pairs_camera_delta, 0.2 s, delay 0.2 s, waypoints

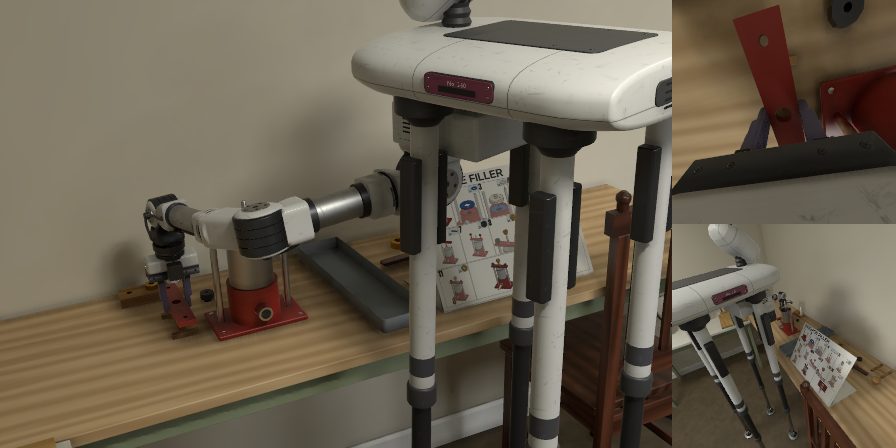R -357 179 1824, 5 92 38, 91 -19 36, 40. Base. Camera 894, -5 -92 -38

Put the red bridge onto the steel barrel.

position x=+1 y=-6 z=-2 rotation rx=+0.0 ry=+0.5 rz=+0.1 grip=-12 | base forward=+0 left=+0 turn_left=+0.0
